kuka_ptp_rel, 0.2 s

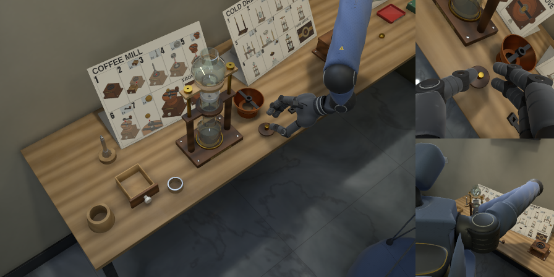R joints 92 37 -126 125 -64 -64 -111, 714 -216 862, 71 -12 -70, 17 -93 32, 24, tips 0 -24 176, 15 23 178, -15 23 178. Torso joints 754. Base. Camera 706 772 2059, 14 -58 -81, -97 -24 0

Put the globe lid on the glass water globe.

PTP_REL {A1 -1.51, A2 0.73, A3 -0.40, A4 -2.55, A5 6.67, A6 -0.28, A7 -7.08}
GRIP(16.3)
SET_thumb({thumb_x 0.0, thumb_y 3.4, thumb_z -1.6})
SET_index({index_x 0.0, index_y -3.2, index_z -1.6})
SET_middle({middle_x 0.0, middle_y -2.6, middle_z -1.6})
